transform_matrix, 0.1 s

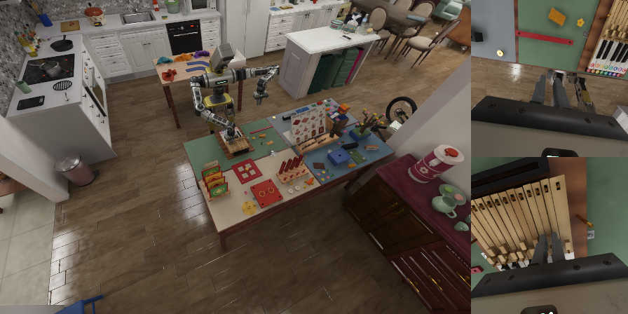R 525 -58 55, 0 0 -100, 7 -100 0, 10. L 350 272 282, 1 0 -100, 0 -100 0, 16. Base. Camera 1618 -468 1407, -55 23 -80, 36 93 3
right matrix: 0.998 0.067 0.002 0.525 0.067 -0.998 0.000 -0.058 0.002 0.001 -1.000 0.055; gripper: 0.010
left matrix: 1.000 -0.001 0.009 0.350 -0.001 -1.000 0.003 0.272 0.009 -0.003 -1.000 0.282; gripper: 0.016
base: 0.000 0.000 0.000

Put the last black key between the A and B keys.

right matrix: 0.998 0.066 0.003 0.525 0.066 -0.998 0.000 -0.058 0.003 0.001 -1.000 0.055; gripper: 0.023
